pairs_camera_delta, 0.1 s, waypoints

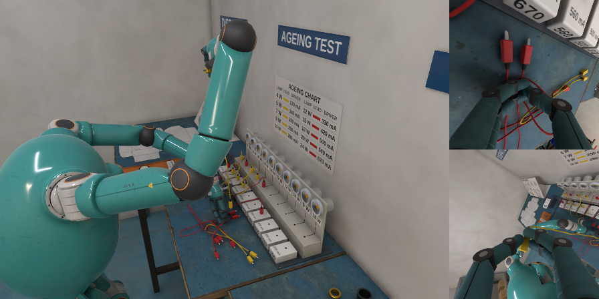R -34 -222 844, -26 0 97, 56 81 16, 2, tips 0 -9 145, 12 7 145, -12 13 147. L -8 281 1243, 28 96 -1, 39 -13 -91, 0, tips 0 5 145, 12 0 145, -12 0 145. Base. Camera 824, -3 -89 -45

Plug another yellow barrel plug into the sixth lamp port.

R: position x=+2 y=+1 z=+1 rotation rx=-0.8 ry=-0.2 rz=-0.5 grip=-2 thumb thumb_x=+0 thumb_y=+2 thumb_z=-1 index index_x=+0 index_y=+1 index_z=+0 middle middle_x=+0 middle_y=-5 middle_z=-1 | L: position x=+0 y=+4 z=+1 rotation rx=+0.0 ry=-0.1 rz=-0.1 grip=+1 thumb thumb_x=+0 thumb_y=-10 thumb_z=-5 index index_x=+0 index_y=+5 index_z=-3 middle middle_x=+0 middle_y=+5 middle_z=-3 | base forward=+0 left=+0 turn_left=+0.0
